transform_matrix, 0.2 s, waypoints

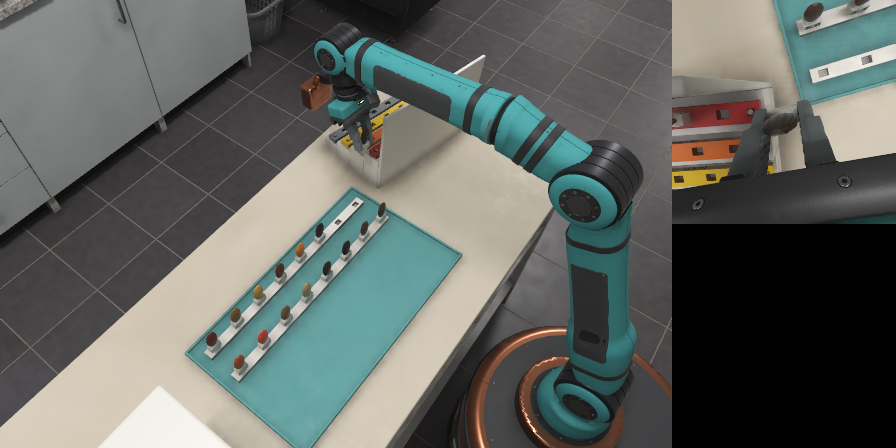R 750 81 163, -34 -1 -94, -6 100 1, 25. Base. Camera 150 753 1096, 42 -41 -81, -70 -72 0
matrix: -0.939 -0.061 -0.340 0.750 -0.060 0.998 -0.013 0.081 0.340 0.008 -0.940 0.163; gripper: 0.025
base: 0.000 0.000 0.000

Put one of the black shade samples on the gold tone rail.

matrix: -0.940 -0.013 -0.341 0.786 -0.012 1.000 -0.004 -0.022 0.341 0.000 -0.940 0.155; gripper: 0.017
